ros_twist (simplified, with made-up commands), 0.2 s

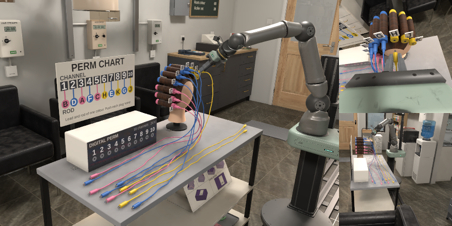R 429 -482 1140, 14 -71 -69, -98 0 -20, 12. Base. Camera 1755 364 1429, -74 -59 -32, -63 77 4

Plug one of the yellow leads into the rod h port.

twist: {linear: {x: 0.003, y: -0.001, z: 0.001}, angular: {x: 0.00, y: 0.00, z: 0.00}}
gripper: {position: 0.000}
cmd_vel: {linear: {x: 0.000, y: 0.000}, angular: {z: 0.00}}
